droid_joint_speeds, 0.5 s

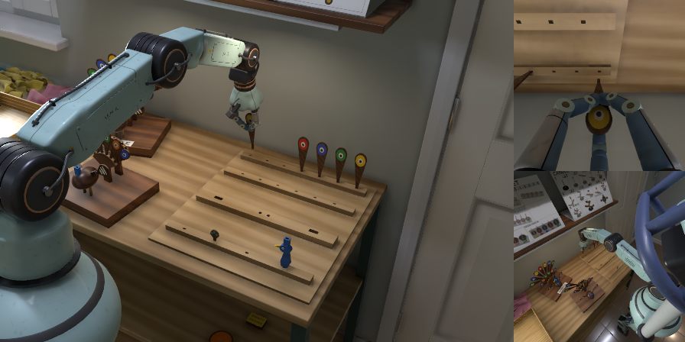R joints 3 66 42 1 54 -63, 750 -31 130, 24 0 -97, 48 87 12, 0, tips 0 -6 145, 5 3 146, -10 5 146. Torso joints 314. Base. Camera -496 -694 919, 74 38 -56, 47 -88 3

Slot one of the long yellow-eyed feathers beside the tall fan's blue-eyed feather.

[0.00, -0.03, -0.01, 0.00, 0.04, 0.00, 0.83, 0.000, 0.000, 0.000, 0.000, 0.000, 0.000, 0.000, 0.000, 0.000, 0.000, 0.000, 0.000, 0.000]
